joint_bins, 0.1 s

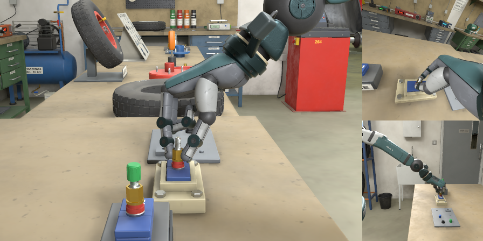R joints 18 13 111 12 38, 619 -149 60, 32 29 -90, 67 -74 0, 2, tips 15 34 124, 16 57 126, 7 45 63. Torso joints 486. Camera 787 335 240, -32 -91 -26, -94 34 -1

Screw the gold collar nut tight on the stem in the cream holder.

128 128 126 131 124 0 128 125 129 128 131 129 128 128 128 128
